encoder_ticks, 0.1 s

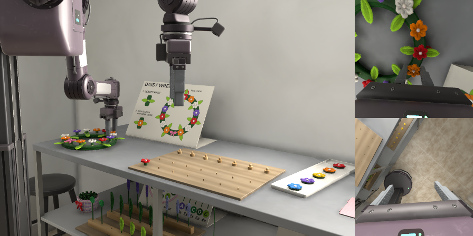R joints -31 120 23 122 -67 16 139, 393 -328 331, 0 0 -100, 0 -100 0, 110. L joints 1 3 71 84 25 -86 48, 168 603 41, -2 1 -100, 60 80 0, 33. Torso joints 850. Base. Camera 322 -1132 434, 9 98 -18, 100 -9 1
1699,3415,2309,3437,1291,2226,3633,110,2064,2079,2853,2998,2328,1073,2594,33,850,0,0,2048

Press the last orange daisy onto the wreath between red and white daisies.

1699,3415,2309,3438,1291,2226,3633,110,2065,2079,2854,2994,2328,1079,2594,23,850,0,0,2048
